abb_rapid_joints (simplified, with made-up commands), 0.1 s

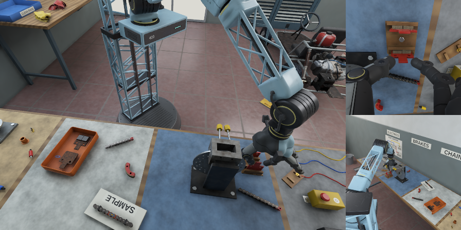R joints 19 64 10 61 -7 53 -47, 923 -202 88, 7 5 -100, 81 58 8, 31, tips 0 -29 175, 30 124 157, 0 26 178, -30 124 157. Torso joints 587. Camera 891 -667 676, -45 51 -74, 72 69 3
MoveAbsJ [19.2,64.2,10.0,60.7,-6.6,52.7,-47.1], v10, fine, tool0;
g_MoveTo 31.3;
Set_thumb [0.0,-28.7,175.3];
Set_index [30.3,124.2,157.1];
Set_middle [0.0,25.9,178.0];
Set_ring [-30.3,124.2,157.1];
Set_torso [587.5];

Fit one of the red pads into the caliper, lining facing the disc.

MoveAbsJ [19.2,64.4,10.0,60.8,-6.6,52.2,-47.1], v50, fine, tool0;
g_MoveTo 23.5;
Set_thumb [0.0,-24.7,175.3];
Set_index [30.3,123.6,157.6];
Set_middle [0.0,20.9,178.0];
Set_ring [-30.3,123.6,157.6];
